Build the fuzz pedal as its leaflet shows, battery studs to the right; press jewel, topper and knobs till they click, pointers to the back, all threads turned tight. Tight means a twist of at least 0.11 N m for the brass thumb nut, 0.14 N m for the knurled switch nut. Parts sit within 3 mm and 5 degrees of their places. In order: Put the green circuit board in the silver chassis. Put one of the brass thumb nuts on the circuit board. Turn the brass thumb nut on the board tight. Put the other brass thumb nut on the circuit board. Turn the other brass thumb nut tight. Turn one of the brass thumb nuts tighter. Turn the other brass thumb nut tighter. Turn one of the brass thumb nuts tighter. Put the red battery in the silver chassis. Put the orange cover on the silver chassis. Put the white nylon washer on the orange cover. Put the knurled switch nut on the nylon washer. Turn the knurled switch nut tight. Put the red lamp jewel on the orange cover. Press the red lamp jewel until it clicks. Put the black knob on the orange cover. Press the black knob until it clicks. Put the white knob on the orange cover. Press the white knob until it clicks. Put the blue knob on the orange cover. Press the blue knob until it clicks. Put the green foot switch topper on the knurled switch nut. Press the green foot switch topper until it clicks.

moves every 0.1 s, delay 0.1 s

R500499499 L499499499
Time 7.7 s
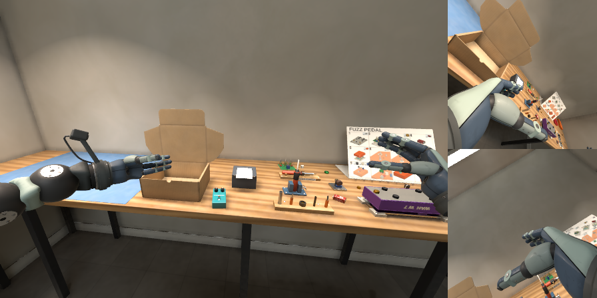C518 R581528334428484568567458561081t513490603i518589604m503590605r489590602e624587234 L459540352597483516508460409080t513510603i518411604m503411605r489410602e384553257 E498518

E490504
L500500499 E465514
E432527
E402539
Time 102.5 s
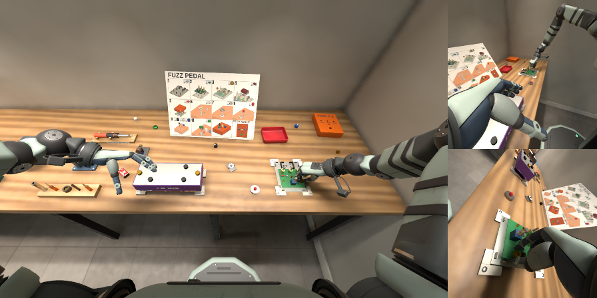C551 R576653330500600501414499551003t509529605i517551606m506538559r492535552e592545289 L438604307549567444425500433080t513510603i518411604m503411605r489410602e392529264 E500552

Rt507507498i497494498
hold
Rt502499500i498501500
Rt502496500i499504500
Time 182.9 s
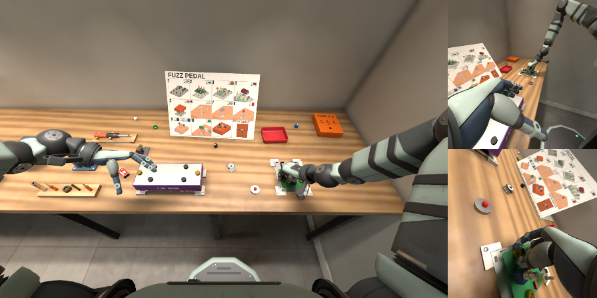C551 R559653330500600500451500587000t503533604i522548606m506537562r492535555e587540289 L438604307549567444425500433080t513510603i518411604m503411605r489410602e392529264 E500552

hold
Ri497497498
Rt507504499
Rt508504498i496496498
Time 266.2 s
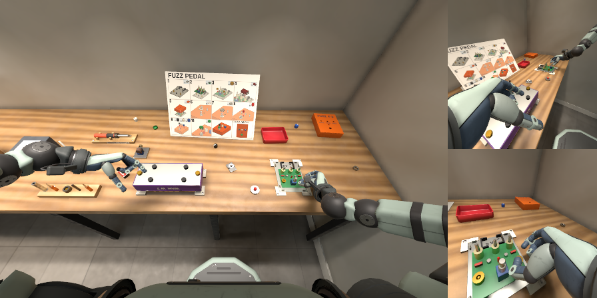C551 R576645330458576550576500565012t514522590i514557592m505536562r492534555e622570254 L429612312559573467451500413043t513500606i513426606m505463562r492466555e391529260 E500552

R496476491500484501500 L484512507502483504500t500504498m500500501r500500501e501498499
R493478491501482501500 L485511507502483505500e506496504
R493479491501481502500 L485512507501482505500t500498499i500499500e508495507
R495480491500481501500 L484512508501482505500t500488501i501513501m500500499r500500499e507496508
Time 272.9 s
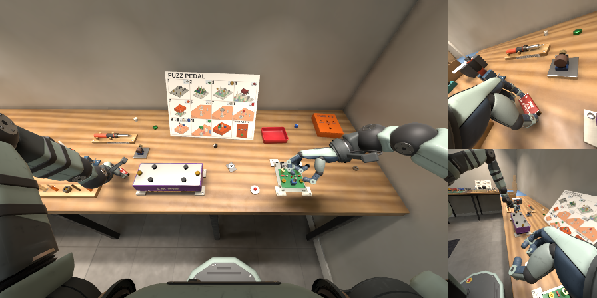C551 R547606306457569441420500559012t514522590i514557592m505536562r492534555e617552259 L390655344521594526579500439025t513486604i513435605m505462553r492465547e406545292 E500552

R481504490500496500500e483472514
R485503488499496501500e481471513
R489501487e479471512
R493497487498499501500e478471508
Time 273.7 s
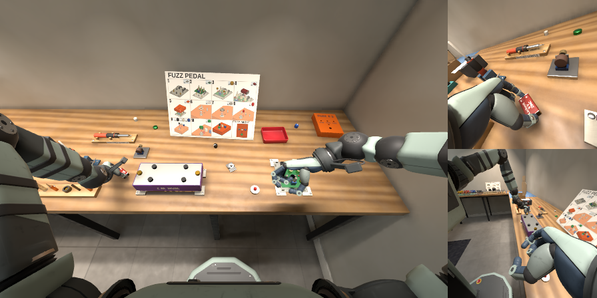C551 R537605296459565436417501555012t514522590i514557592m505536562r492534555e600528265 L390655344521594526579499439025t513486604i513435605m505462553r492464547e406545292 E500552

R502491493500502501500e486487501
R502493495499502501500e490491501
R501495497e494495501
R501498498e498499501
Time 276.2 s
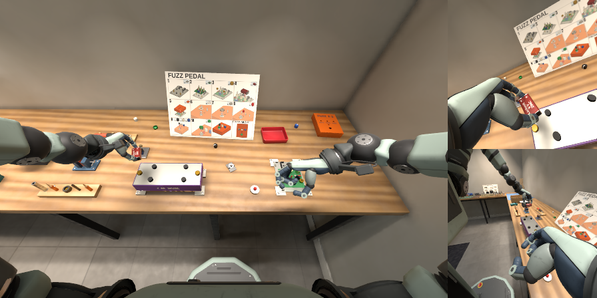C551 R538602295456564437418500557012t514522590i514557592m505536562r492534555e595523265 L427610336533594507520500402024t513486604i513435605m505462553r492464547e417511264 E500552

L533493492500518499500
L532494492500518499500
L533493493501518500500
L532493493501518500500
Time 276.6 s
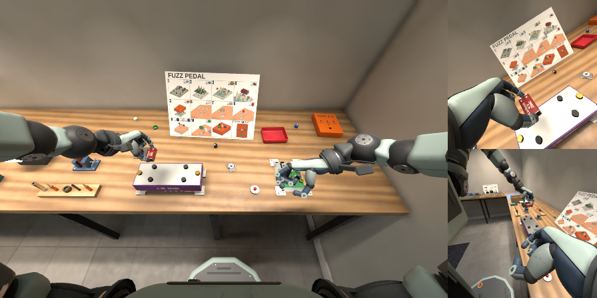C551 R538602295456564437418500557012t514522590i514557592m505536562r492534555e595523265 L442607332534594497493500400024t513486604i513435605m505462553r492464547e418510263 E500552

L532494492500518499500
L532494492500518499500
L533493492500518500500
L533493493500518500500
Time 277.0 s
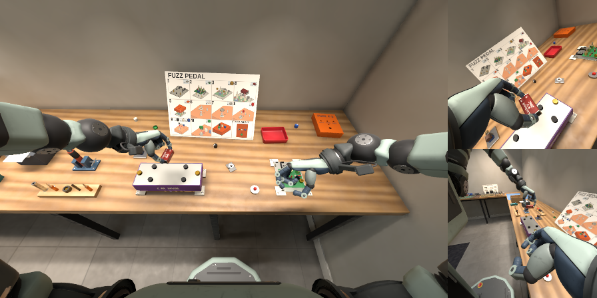C551 R538602295456564437418500557012t514522590i514557592m505536562r492534555e595523265 L456605329532594488466500406024t513486604i513435605m505462553r492464547e422510265 E500552

L533493493501518499500
L532494492501518499500
L532493492500518500500
L532493492500518500500
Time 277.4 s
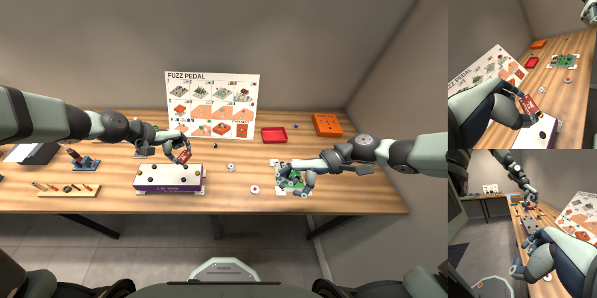C551 R538602295456564437418500557012t514522590i514557592m505536562r492534555e595523265 L471602325527594480441500419024t513486604i513435605m505462553r492464547e426510269 E500552

L532495493500518499500
L532497493500518499500
L532501492501518500500
L532506492501518500500
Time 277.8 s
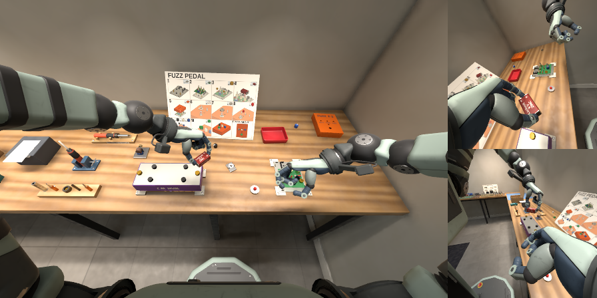C551 R538602294456564437418500557012t514522590i514557592m505536562r492534555e595523265 L485601322521594473421500438024t513486604i513435605m505462553r492464547e432512274 E500552

L532512492500517499500
L532518493500517499500
L532522493500518500500
L532525493500518500500
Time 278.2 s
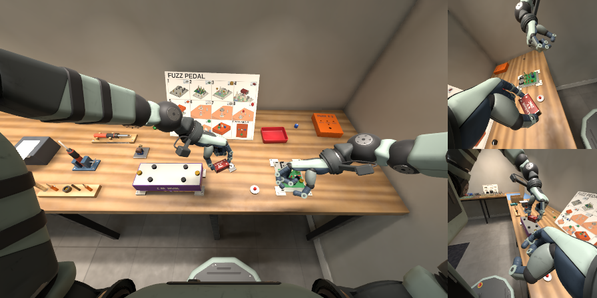C551 R538602294456564437418500557012t514522590i514557592m505536562r492534555e595523265 L499608319513594468408500462024t513486604i513435605m505462553r492464547e442518285 E500552

L533527492500518499500
L532527492501517499500
L528524492501515500500
L524521493500513500500
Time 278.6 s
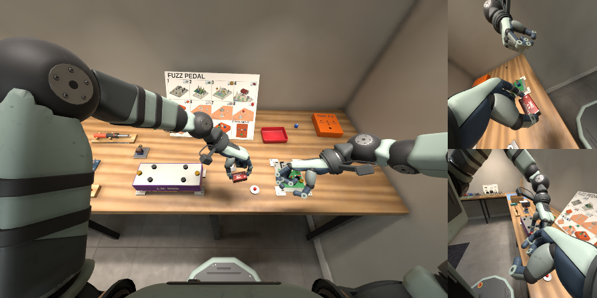C551 R538602294456564437418500557012t514522590i514557592m505536562r492534555e595523265 L514620315504594466401500488024t513486604i513435605m505462553r492464547e454529294 E500552

L518515495500510499500
L511510497501507499500
L505505498
L501501498500501500500
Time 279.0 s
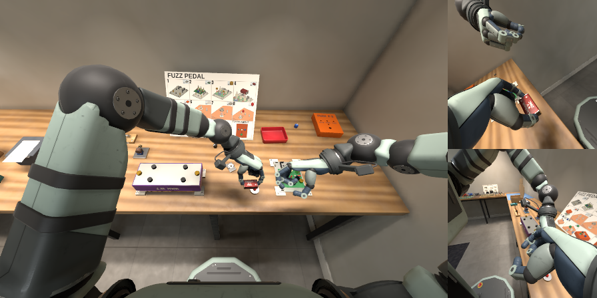C551 R538602294456564437418500557012t514522590i514557592m505536562r492534555e594523265 L521626313499594466400500502024t513486604i513435605m505462553r492464547e459536297 E500552

hold
hold
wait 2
L498499499
L497499499
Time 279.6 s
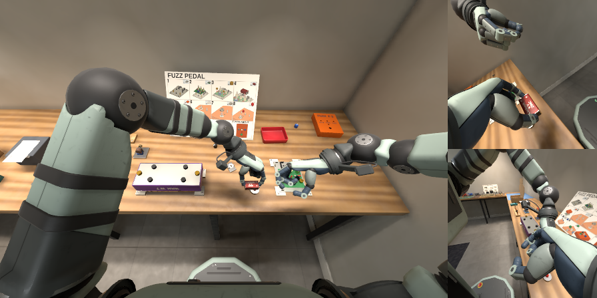C551 R538602294456564437418500557012t514522590i514557592m505536562r492534555e594523265 L521626313499594466400500502024t513486604i513435605m505462553r492464547e459536297 E500552

hold
hold
hold
B502498500
B508491500
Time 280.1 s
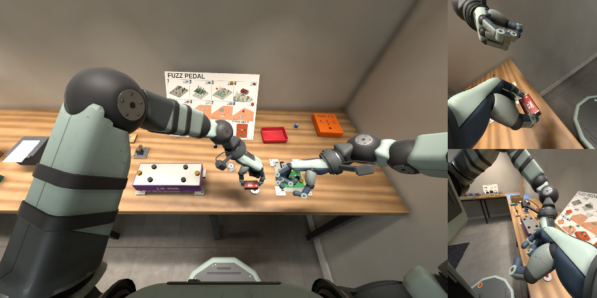C551 R538602294456564437418500557012t514522590i514557592m505536562r492534555e595523265 L521626313499594466400500502024t513486604i513435605m505462553r492464547e459536297 E500552

B516480500
B524470499
B531462499
B537457499
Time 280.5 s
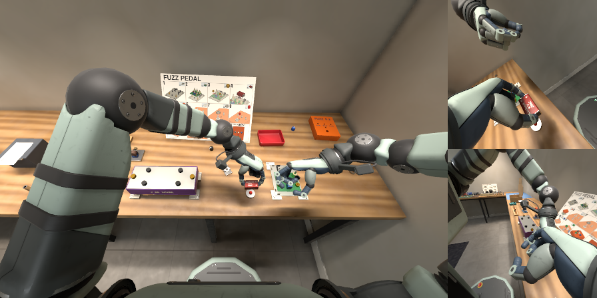C551 R538602295456564437418500557012t514522590i514557592m505536562r492534555e598523268 L521626314500594466400500502024t513486604i513435605m505462553r492464547e463536300 E500552

B539453499
B538453499
L498498497 B538455500
B535459500
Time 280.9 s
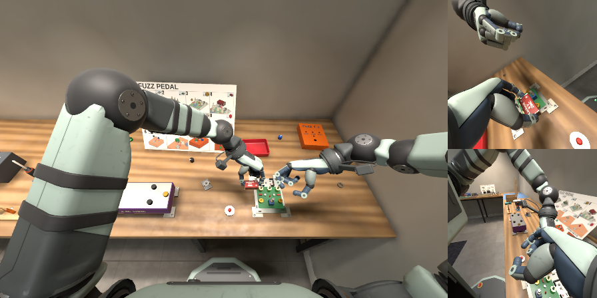C551 R538603294456564437418500557012t514522590i514557592m505536562r492534555e597523266 L521626313499594465400500502024t513486604i513435605m505462553r492464547e461536298 E500552

B529465499
B522473499
B515482500
hold
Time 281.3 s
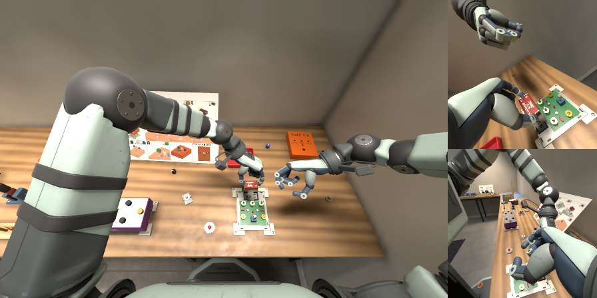C551 R537603294456564437418500557012t514522590i514557592m505536562r492534555e593522264 L520626313499594465400500502024t513486604i513435605m505462553r492464547e458535296 E500552

hold
hold
hold
Lt503476494
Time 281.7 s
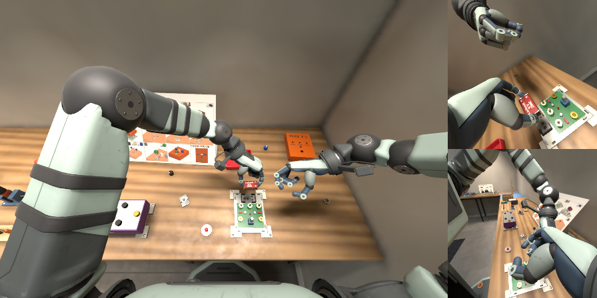C551 R538602294456564437418500557012t514522590i514557592m505536562r492534555e595523265 L521626314500594466400500502024t513486604i513435605m505462553r492464547e459535297 E500552

hold
hold
hold
hold
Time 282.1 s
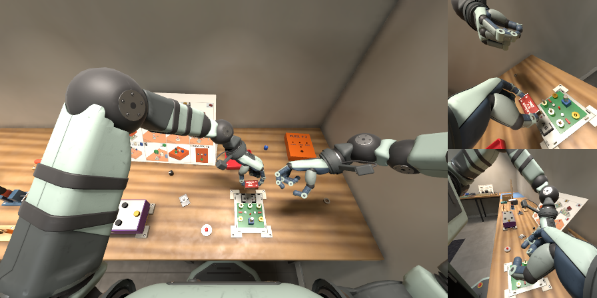C551 R538603294456564437418500557012t514522590i514557592m505536562r492534555e594523264 L521626313499594465400500502025t514486605i513435605m505462553r492464547e458536296 E500552

L499507499
L500516500
L500525500
L500529500
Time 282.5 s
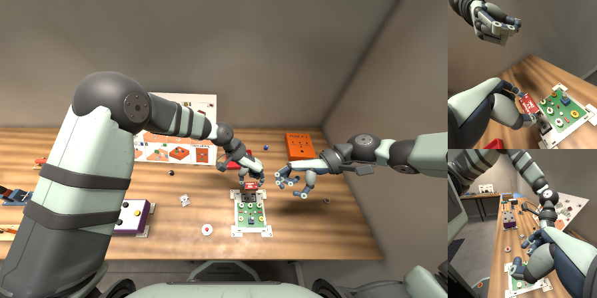C551 R538602294456564437418500557012t514522590i514557592m505536562r492534555e595523265 L521631314499594466400500502025t514486605i513435605m505462553r492464547e460540299 E500552

L500529499
L499526499
L499520499
L499513499501499500500
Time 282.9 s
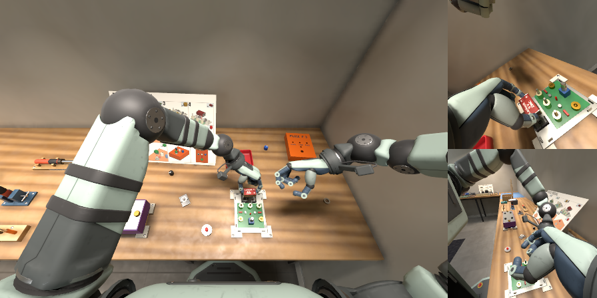C551 R538602294456564437418500557012t514522590i514557592m505536562r492534555e594523265 L521643314499594465400500502025t514486605i513435605m505462553r492464547e462549302 E500552

L499506499
hold
hold
hold
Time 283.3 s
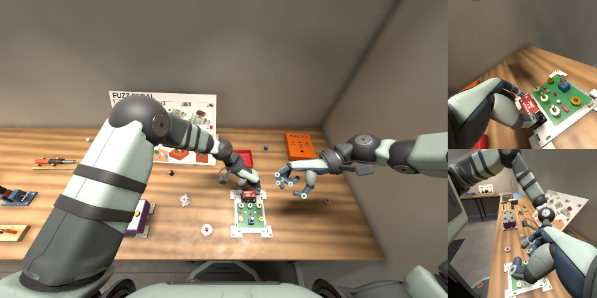C551 R538602294456564437418500557012t514522590i514557592m505536562r492534555e594523265 L521646314499594466400500502025t514486605i513435605m505462553r492464547e463550302 E500552

L500501500499500500500
L500503500497500500500
L500505500496500499500
L499505500495500499500
L499505500495500500500
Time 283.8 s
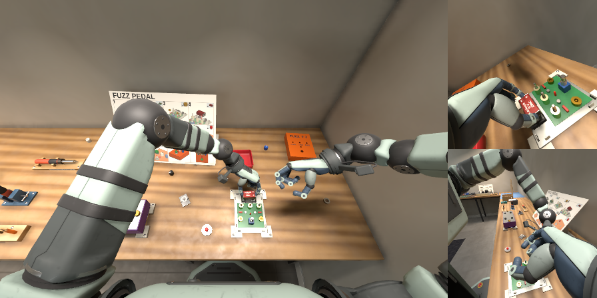C551 R538602294456564437418500557012t514522590i514557592m505536562r492534555e594523265 L522648314500592462400501502025t514486605i513435605m505462553r492464547e461554304 E500552

L500505500496500500500
L500505499496501500500
L499505499496501500500
L499505500
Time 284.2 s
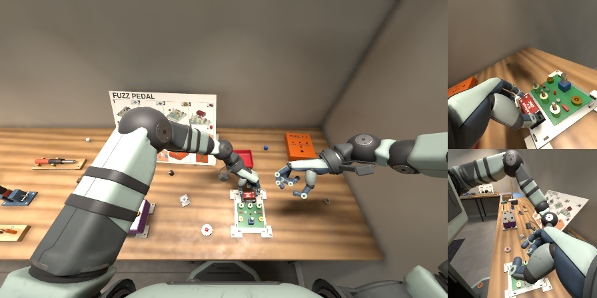C551 R538602294456564437418500557012t514522590i514557592m505536562r492534555e594523265 L522650314499590455400500503025t514486605i513435605m505462553r492464547e461560306 E500552

L499505500
L499504499
L499503499
L499501500t501476494
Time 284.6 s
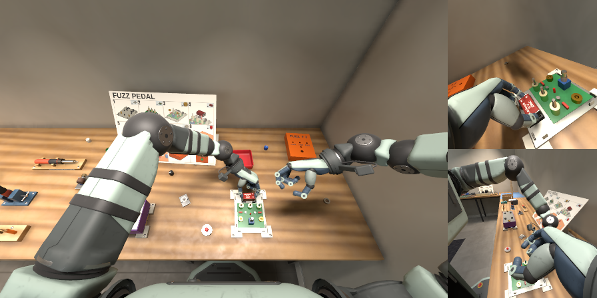C551 R538602294456564437418500557012t514522590i514557592m505536562r492534555e595523265 L522652314499589454400500503025t514486605i513435605m505462553r492464547e461562306 E500552

hold
L499499501501499499500
hold
L499499499502500500500
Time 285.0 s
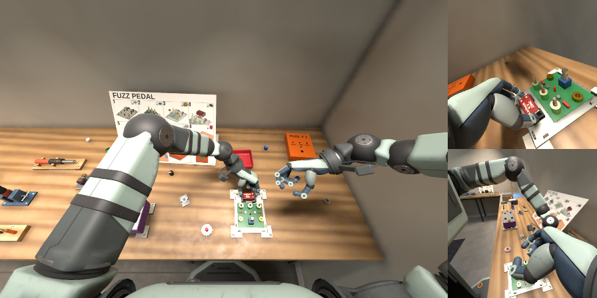C551 R538602294456564437418500557012t514522590i514557592m505536562r492534555e594523265 L522653315500589455400501502024t513486604i513435605m505462553r492464547e460562306 E500552

hold
hold
L499499499501500500500
hold
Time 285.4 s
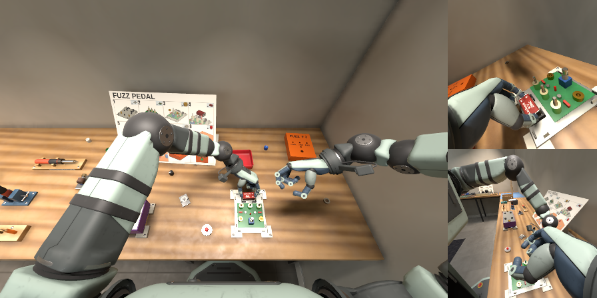C551 R538602294456564437418500557012t514522590i514557592m505536562r492534555e594523265 L522653315500590456400501502024t513486604i513435605m505462553r492464547e461561306 E500552

L499499499502500500500
hold
hold
L499500499501500500500
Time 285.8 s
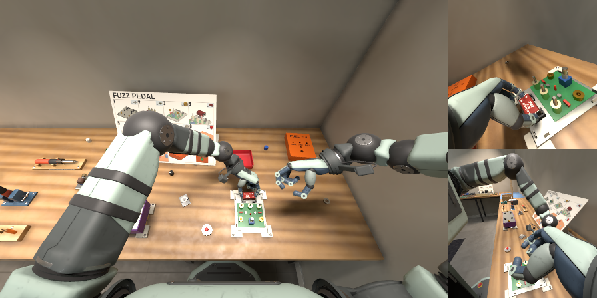C551 R538602294456564437418500557012t514522590i514557592m505536562r492534555e595523265 L522653315500591458400501502024t513486604i513435605m505462553r492464547e461560306 E500552

hold
L499499498502500499500
hold
L499500499501500500500
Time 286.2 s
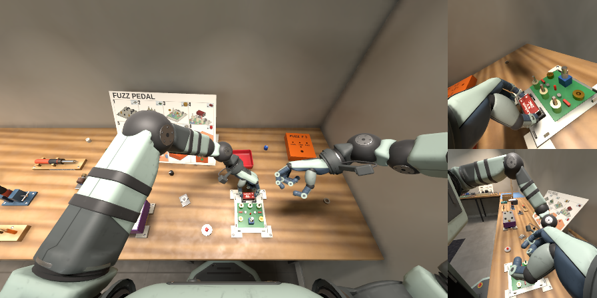C551 R538602294456564437418500557012t514522590i514557592m505536562r492534555e594523265 L522653315500592460400501502024t513486604i513435605m505462553r492464547e462559305 E500552

L499500499501500500500
L499499499501500500500
L499499498501500500500
L499499498502500500500
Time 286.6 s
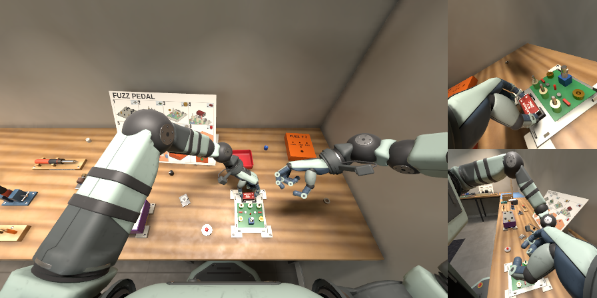C551 R538602294456564437418500557012t514522590i514557592m505536562r492534555e594523265 L522653315500592461400501502024t513486604i513435605m505462553r492464547e462559305 E500552

hold
L499499499501500500500
L499500499501500500500
hold
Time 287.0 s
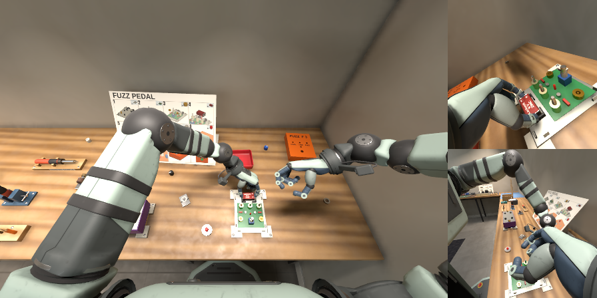C551 R538602294456564437418500557012t514522590i514557592m505536562r492534555e594523265 L522653315500593463400501502024t513486604i513435605m505462553r492464547e463558305 E500552

L499499498501500500500
L499499498502500500500
hold
L499499499501500500500
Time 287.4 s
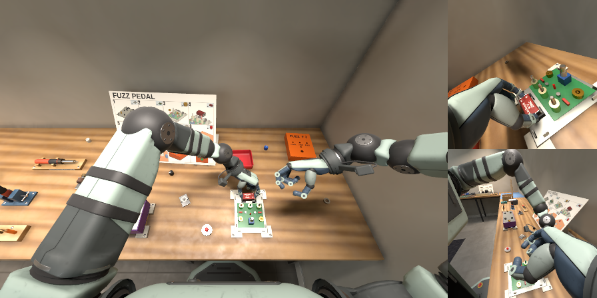C551 R538602294456564437418500557012t514522590i514557592m505536562r492534555e594523265 L522653315500594465400501503024t513486604i513435605m505462553r492464547e463557304 E500552

hold
L499500499501500500500
hold
L499501498501500499500
